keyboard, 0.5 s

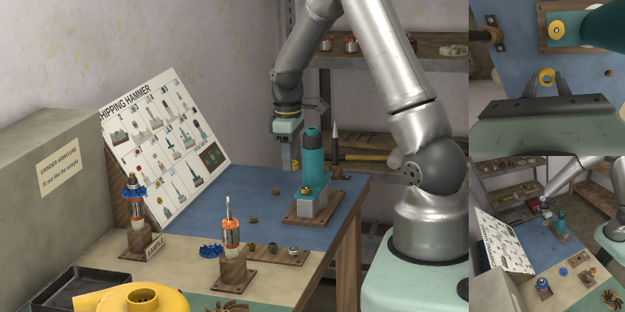R 90 679 1751, 0 100 0, -33 0 -94, 35. Camera 757, -2 35 94, 100 7 0

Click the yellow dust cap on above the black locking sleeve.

> d15 r106 s34 e1 x10
